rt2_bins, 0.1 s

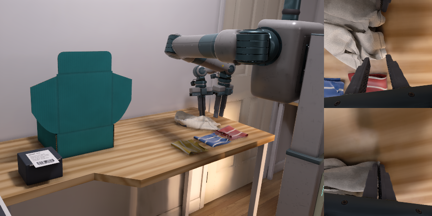R 550 -206 21, -24 10 -97, -50 -86 4, 4. L 423 -172 68, 5 2 -100, -4 -100 -2, 38. Base. Camera -434 1235 547, 64 -71 -27, -73 -68 6

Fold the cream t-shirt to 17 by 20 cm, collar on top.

0 129 127 128 129 130 130 255 129 127 126 129 130 128 179 128 128 128
